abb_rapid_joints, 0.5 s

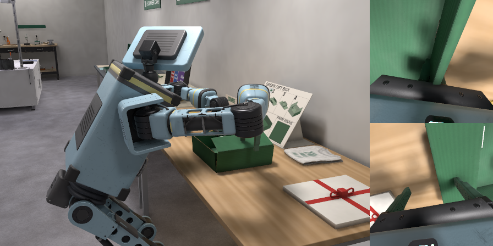R joints 130 42 -90 107 98 -92 65, 498 -183 926, 1 4 -100, 1 100 4, 110. L joints 117 32 -92 103 85 -87 73, 495 121 816, 0 1 -100, -1 100 1, 9. Torso joints 339. Base. Camera -182 -1409 1404, 30 91 -27, 95 -32 -1
T_ROB_R: MoveAbsJ [129.9,42.5,-89.7,106.6,98.0,-91.8,65.2], vmax, fine, tool0;
T_ROB_R: g_MoveTo 109.8;
T_ROB_L: MoveAbsJ [116.7,31.5,-91.9,103.5,84.7,-87.4,73.0], vmax, fine, tool0;
T_ROB_L: g_MoveTo 9.0;
Set_torso [339.2];
Set_base [0.0,0.0,0.0];

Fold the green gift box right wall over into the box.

T_ROB_R: MoveAbsJ [127.8,37.1,-89.9,105.3,96.1,-90.0,69.1], vmax, fine, tool0;
T_ROB_R: g_MoveTo 110.0;
T_ROB_L: MoveAbsJ [116.6,30.3,-93.2,102.9,83.7,-88.4,73.8], vmax, fine, tool0;
T_ROB_L: g_MoveTo 0.7;
Set_base [0.0,0.1,0.0];
